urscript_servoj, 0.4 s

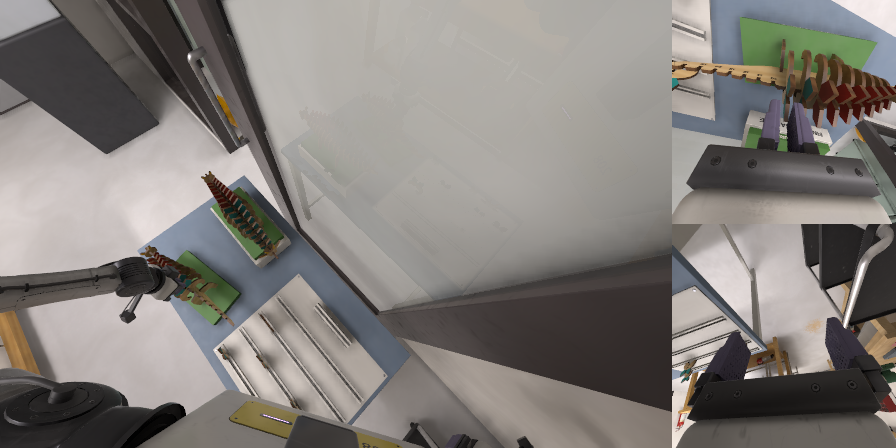R joints -66 21 19 133 -148 87 -139, -23 -370 244, -30 7 -95, -62 -77 14, 94. L joints 12 89 -76 111 52 -34 19, 192 514 224, 0 1 -100, 40 91 0, 13. Torso joints 743. Camera 215 14 980, 36 9 -93, 24 -97 0
servoj([-1.1587, 0.3591, 0.3233, 2.3182, -2.5915, 1.5220, -2.4334]) # right
rq_move(0) # right
servoj([0.2057, 1.5458, -1.3238, 1.9374, 0.9009, -0.5987, 0.3389]) # left
rq_move(220) # left
set_torso([0.743])

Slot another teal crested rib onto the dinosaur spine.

servoj([0.2086, 1.5100, -1.3176, 2.0557, 0.7766, -0.7377, 0.2079]) # left
